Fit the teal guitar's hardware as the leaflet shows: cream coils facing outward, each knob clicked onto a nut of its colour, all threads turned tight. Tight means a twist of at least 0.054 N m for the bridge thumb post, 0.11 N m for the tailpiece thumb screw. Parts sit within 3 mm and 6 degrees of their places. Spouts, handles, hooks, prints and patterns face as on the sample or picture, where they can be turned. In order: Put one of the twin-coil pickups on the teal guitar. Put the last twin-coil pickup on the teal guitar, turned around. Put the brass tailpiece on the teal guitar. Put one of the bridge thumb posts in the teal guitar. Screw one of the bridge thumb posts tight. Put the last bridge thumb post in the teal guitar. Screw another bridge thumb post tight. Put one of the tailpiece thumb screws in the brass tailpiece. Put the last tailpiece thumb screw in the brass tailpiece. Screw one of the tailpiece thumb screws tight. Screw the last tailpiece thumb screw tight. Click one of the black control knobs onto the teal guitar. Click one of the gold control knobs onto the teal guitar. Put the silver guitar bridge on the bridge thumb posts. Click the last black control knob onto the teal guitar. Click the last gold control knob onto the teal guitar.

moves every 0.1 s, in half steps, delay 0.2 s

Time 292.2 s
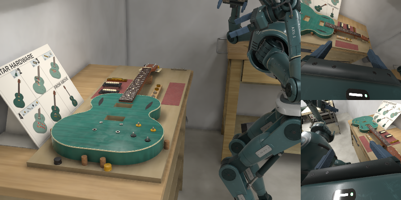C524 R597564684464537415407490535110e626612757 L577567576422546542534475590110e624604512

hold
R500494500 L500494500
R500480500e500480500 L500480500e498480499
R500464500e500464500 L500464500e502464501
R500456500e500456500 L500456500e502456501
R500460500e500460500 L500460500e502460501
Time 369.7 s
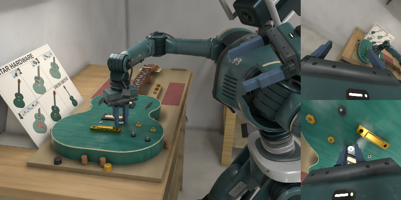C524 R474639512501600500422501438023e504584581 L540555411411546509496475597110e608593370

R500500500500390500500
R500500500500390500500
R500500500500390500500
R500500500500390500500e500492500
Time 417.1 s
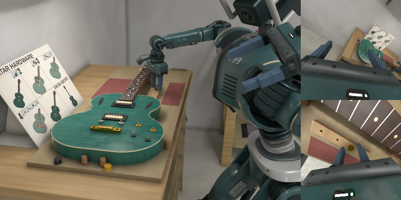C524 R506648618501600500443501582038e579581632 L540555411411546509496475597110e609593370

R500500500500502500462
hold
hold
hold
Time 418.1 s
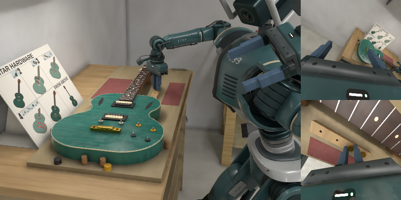C524 R506648618501600500443501582017e578581632 L540555411411546509496475597110e609593370

R498456486500492500500
R490452469500486500500
R484456446498476499500
R481464429498468499500
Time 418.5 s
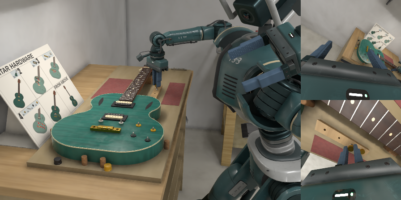C524 R506642617501600500441500581017e579581632 L540555411411546509496475597110e609593370

R479470423500464500500
R477474423500464500500
R478480421500464500500
R478482421500464500500e437500488 Le498500499
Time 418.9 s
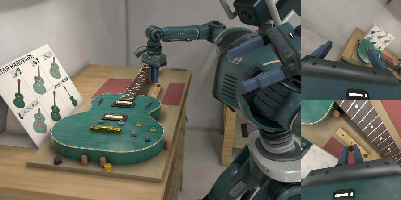C524 R502634603501600500425501566017e571582632 L540555411411546509496475597110e609593370

R478482421500464500500e434496486
R477484423500464500500e433498482
R477488423498464499500e431500478
R477486423498464499500
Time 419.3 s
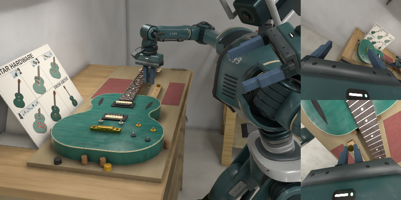C524 R497629586501600501410501543017e557583629 L540555411411546509496475597110e608593370

R478488421500464500500
R478490421499462502500
R477490423499462502500
R477490423500464500500
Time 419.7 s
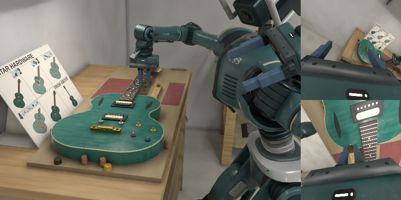C524 R492627571502600500402502520017e541583623 L540555411411546509496475597110e608593370

R476492420500464500500
R476492420500464500500
R477494423500464500500
R479494423497464501500e450490443
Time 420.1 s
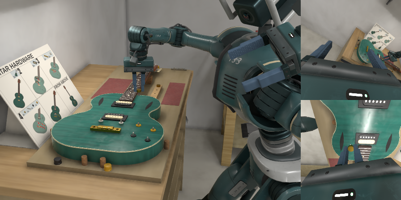C524 R487625551501600501401501488017e526583613 L540555411411546509496475597110e608593370

R479496423497464501500
R477498423500464500500
R478500421500464500500
R478500421499464502500
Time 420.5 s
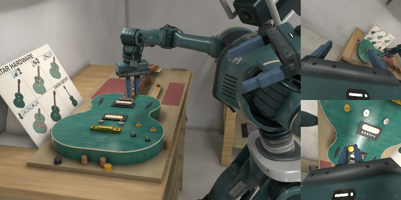C524 R482623536501600500407501464017e514582600 L540555411411546509496475597110e608593370

R477502423499464502500
R477504423500464500500
R477510423500464500500
R478516425499466502500
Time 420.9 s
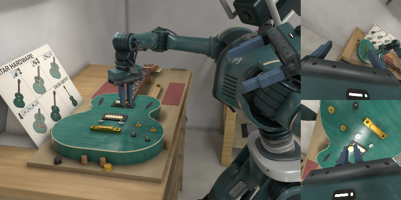C524 R477624516501600500422501437017e505581585 L540555411411546509496475597110e608593370

R482522440499474502500
R488526459500480500500
R494524480
R496516494
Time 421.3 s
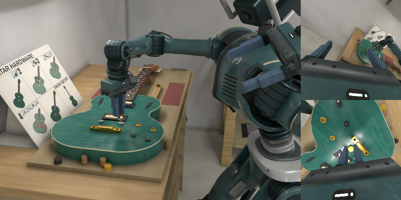C524 R472627501501600500440501420017e501582569 L540555411411546509496475597110e608593370

R498508499
hold
hold
hold
